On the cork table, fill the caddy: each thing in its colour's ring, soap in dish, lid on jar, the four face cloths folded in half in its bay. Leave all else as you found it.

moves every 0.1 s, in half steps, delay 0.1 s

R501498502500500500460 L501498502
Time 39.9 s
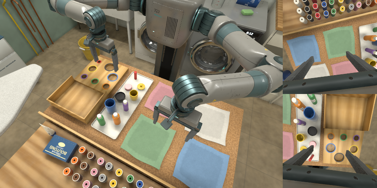C556 R452655404500600500415500553128e393598465 L529650309500600500415500553128e609595338

R502500495500500500460
R504502482500500500460
R506510458500500500482
R511516430
R514522403
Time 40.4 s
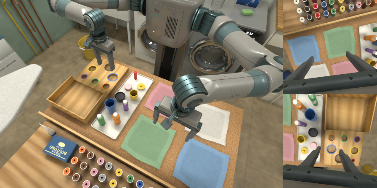C556 R452656401500600500415500553074e394599463 L529650309500600500415500553128e609595338

R518526382
R518528370
R520530365
R520532365
R518532366
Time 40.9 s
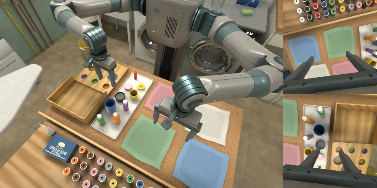C556 R456661377500600501415499553074e403602446 L529650309500600500415500553128e609595338

R516536385
R512544411
R507552443e532528463
R503562469e519530478
R501570486
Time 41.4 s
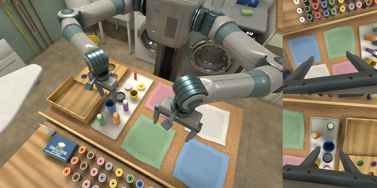C556 R459670358500600501415499553074e415606431 L529650309500600500415500553128e609595338

R500576496
R500570500
R501560502
R499542503
hold
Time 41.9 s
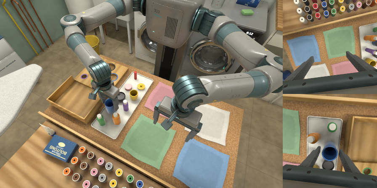C556 R459683356500600501415500553074e416613430 L529650309500600500415500553128e609595338

hold
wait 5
R500496504
hold
hold
hold
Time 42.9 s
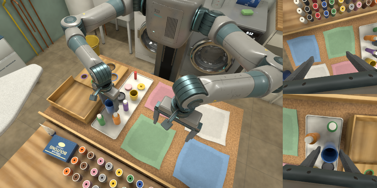C556 R459685357500600500415500553074e416615430 L529650309500600500415500553128e609595338

R499498503500500500496
hold
R499498503498500501496
hold
R499498503500500500496
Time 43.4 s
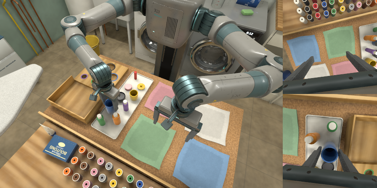C556 R459685357500600500415500553066e416615430 L529650309500600500415500553128e609595338

hold
R499498503499500498496
hold
R499498503500500500496
R499498503500500500500
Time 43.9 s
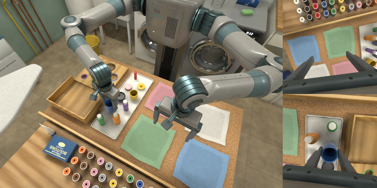C556 R459685357500600500415500553058e415615430 L529650309500600500415500553128e609595338

R501498502500500500496
hold
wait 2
R500486504
R500470504
R499442503
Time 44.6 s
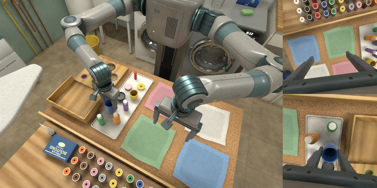C556 R459685357500600500415500553055e415615430 L529650309500600500415500553128e609595338

R500418504
R499398507
R498388517
R498402540
R496424566
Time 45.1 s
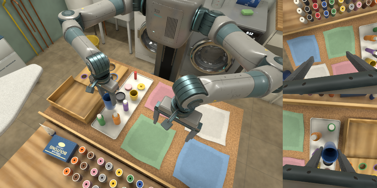C556 R459670357500600500415500553055e415607431 L529650309500600500415500553128e609595338

R493454598
R492476620
R491490634
R489496639
R490498641
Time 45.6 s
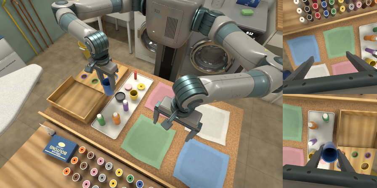C556 R458661374500600499415500553055e406602442 L529650309500600500415500553128e609595338

R491500643e445498593
R490502641
R492506636
R493516614
R497528592
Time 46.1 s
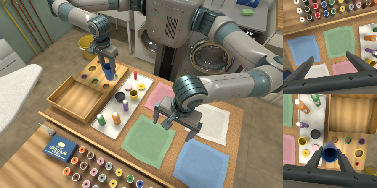C556 R456661401500600499415501553055e395602460 L529650309500600500415500553128e609595338

R497542564
R499554542
R499564526
R500570516
R500562509
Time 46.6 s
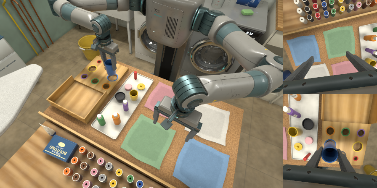C556 R455669413500600500415500553055e391607469 L529650309500600500415500553128e609595338

R500550504e500530500
R502532503e500514500
Re500504500
hold
hold
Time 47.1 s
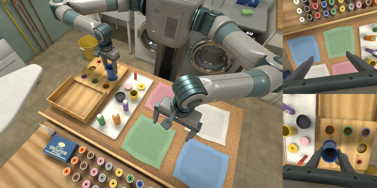C556 R455679414500600500415500553055e390612470 L529650309500600500415500553128e609595338

hold
hold
hold
R500498500
R502498499
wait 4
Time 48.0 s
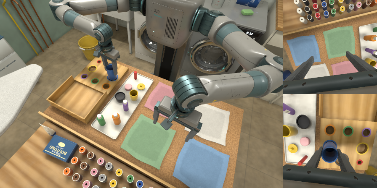C556 R455679414500600500415500553055e390612470 L529650309500600500415500553128e608595338

R501506502
R501512502
R501520502
R499522503
R499524503
R499522503
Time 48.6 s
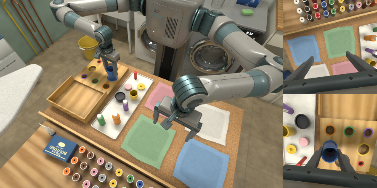C556 R455682414500600500415500553055e391614469 L529650309500600500415500553128e608595338

hold
hold
R501502502
hold
hold
R501500502500500500521
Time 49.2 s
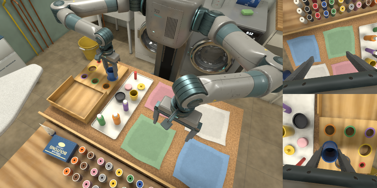C556 R455684414500600500415500553055e391616469 L529650309500600500415500553128e608595338

hold
hold
hold
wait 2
R501486502
R501470502
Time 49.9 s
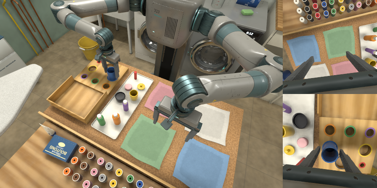C556 R455685414500600500415500553076e391616469 L529650309500600500415500553128e608595338

R501442502
R502418499
R507404487
R513408470
R527432439
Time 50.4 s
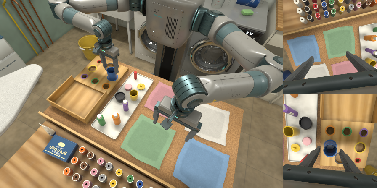C556 R455672413500600500415500553076e391610469 L529650309500600500415500553128e608595338

R537460408e543470409
R548482386
R551492375
R552498372
R550502377
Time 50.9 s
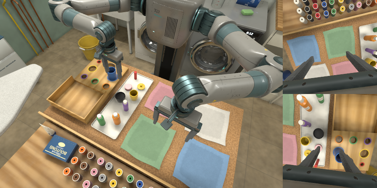C556 R463665394500600501415500553076e399604453 L529650309500600500415500553128e608595338

R541514398
R533528424
R519548452
R510564476
R502576492
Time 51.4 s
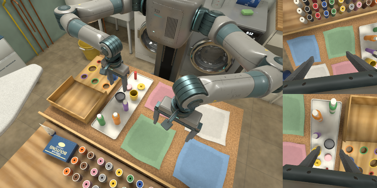C556 R470670377500600501415500553076e410606437 L529650309500600500415500553128e609595338

R502582499
R501584502
R499582503
R499570503
R499556503
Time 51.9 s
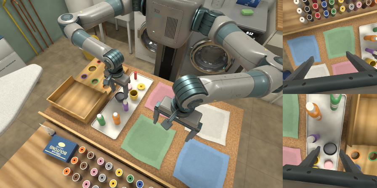C556 R470686376500600500415500553076e410615436 L529650309500600500415500553128e609595338

R499534503
hold
hold
hold
hold
hold
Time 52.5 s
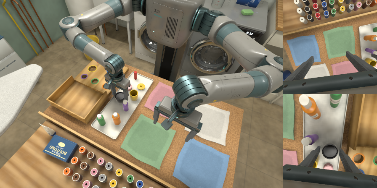C556 R470692376500600500415500553076e410620436 L529650309500600500415500553128e609595338

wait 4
R499498503500500500496
hold
R499498503500500500496
hold
R499498503500500500496
hold
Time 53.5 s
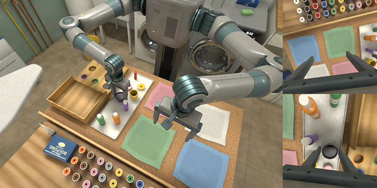C556 R470692376500600500415500553068e410620436 L529650309500600500415500553128e609595338

R499498503500500500496
hold
R499498503500500500496
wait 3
R502498503498500501496
hold
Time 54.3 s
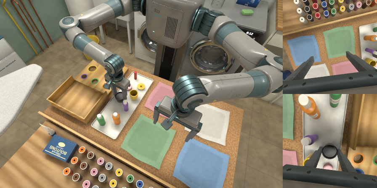C556 R470692376500600500415500553059e410620436 L529650309500600500415500553128e609595338

hold
hold
hold
R498486501
R498470501e501478497
R499438503
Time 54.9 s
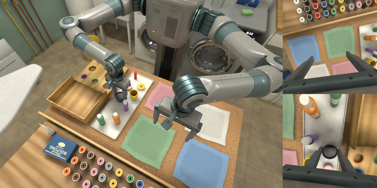C556 R470691376499600500415500553059e410620436 L529650309500600500415500553128e609595338

R499410503
R499384503
R499370507
R492382527502500499500
R483404551
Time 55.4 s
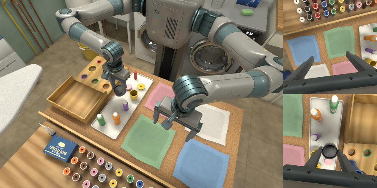C556 R470673376500600499415500553059e410609436 L529650309500600500415500553128e608596338

R470440586
R460468612
R452488631e432492603
R451496638
R451498640
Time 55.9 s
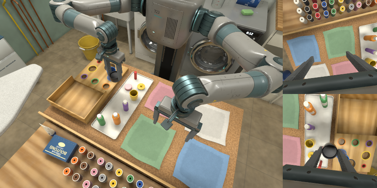C556 R463663394500600499415500553059e402603448 L529650309500600500415500553128e608596338

R452500642
R452500642
R452500642
R453504637
R458508625
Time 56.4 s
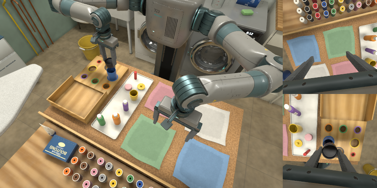C556 R454663421500600499415500553059e390603473 L529650309500600500415500553128e609595338

R468524598e477518605
R478540567e483524576
R487560537e491536542
R494572517e495546519
R499582507e495550507
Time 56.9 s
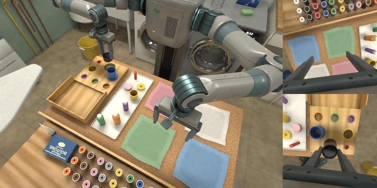C556 R448669436500600500415500553059e385607492 L529650309500600500415500553128e608595338

R502582503e499550503
R502572503e499546503
R501556502e500532500
R501534502e499524503
R501518502e500512500
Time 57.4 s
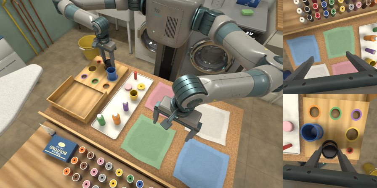C556 R448684437500600500415500553059e385616493 L529650309500600500415500553128e608595338

hold
hold
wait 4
R503498501
hold
hold
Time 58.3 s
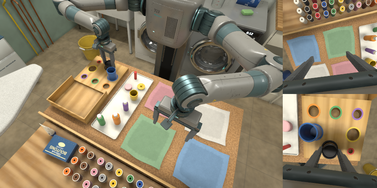C556 R448685437500600500415500553059e385617493 L529650309500600500415500553128e608595338

R502498499
hold
hold
hold
R501506502
R501512502
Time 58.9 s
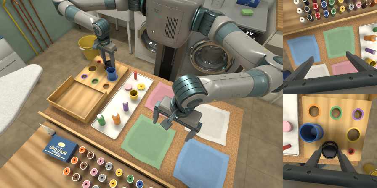C556 R448685436500600500415500553059e385617493 L529650309500600500415500553128e608595338

R501520502
R501522502
R501522502
R501520502
R501514502
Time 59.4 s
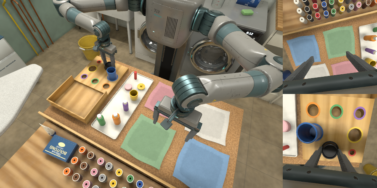C556 R448689436500600500415500553059e385619493 L529650309500600500415500553128e608595338

hold
hold
hold
R501500502500500500513
hold
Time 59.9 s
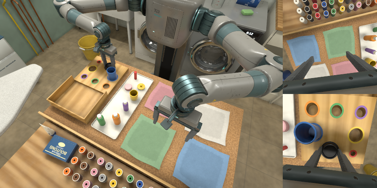C556 R448691436500600500415500553059e385620493 L529650309500600500415500553128e608595338

hold
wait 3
R500486500
R500470500
R500442500
R503418501
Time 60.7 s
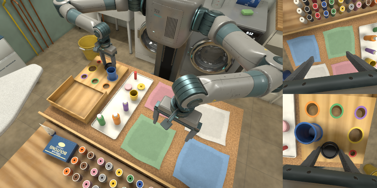C556 R448690436500600500415500553072e385620493 L529650309500600500415500553128e608595338

R504396500e500436496 Le495500498
R509386492
R523402471500500500500
R543430446
R560460420
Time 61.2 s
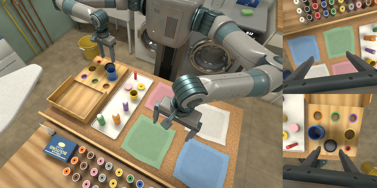C556 R449671435500600500415500553072e385609491 L529650309500600500415500553128e608595338

R573482401e540482356
R580492393e546486354
R582496389
R582498389
R584498388
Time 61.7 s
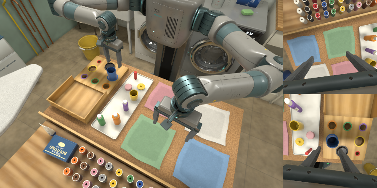C556 R462667417500600501415500553072e393604465 L529650309500600500415500553128e608595338

R583500387
R583500387
R581498388e580494393
R580500390
R573504401
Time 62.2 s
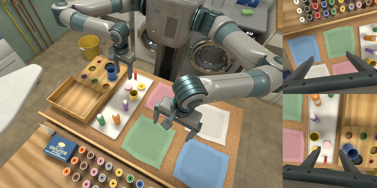C556 R478667394500600501415499553072e407604440 L529650309500600500415500553128e609595338

R561516417
R543534441
R524552466
R512566484
R504574495
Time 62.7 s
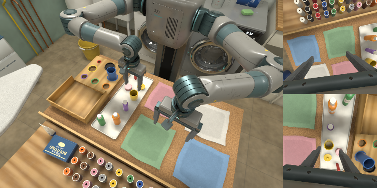C556 R489671379500600501415499553072e420606427 L529650309500600500415500553128e608595338

R502580499
R501580502
R499570503
R499554503
R499532503
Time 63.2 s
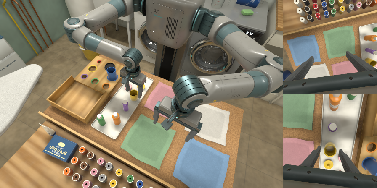C556 R490686378500600501415500553072e420616426 L529650309500600500415500553128e608595338

hold
hold
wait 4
R499498503
R498498504
hold
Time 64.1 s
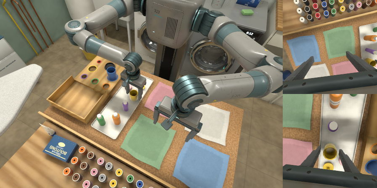C556 R490690378500600500415500553072e420618426 L529650309500600500415500553128e609595338

hold
hold
hold
R501498502500500500496
hold
R499498503500500500496
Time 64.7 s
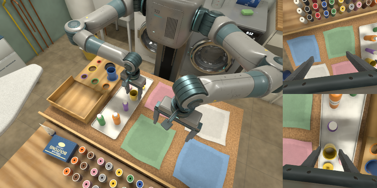C556 R490690378500600500415500553068e420618426 L529650309500600500415500553128e608595338

R499498503500500500496
R499498503500500500496
R499498503500500500496
R499498503498500501496
R499498503498500501496
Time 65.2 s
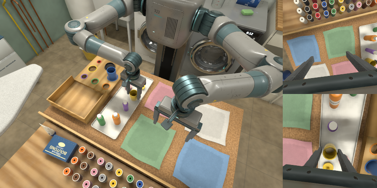C556 R490690378500600500415500553058e420618426 L529650309500600500415500553128e608595338

R499498503500500500496
R499498503500500500496
R499498503500500500496
R501498502499500498496
R501498502499500498496
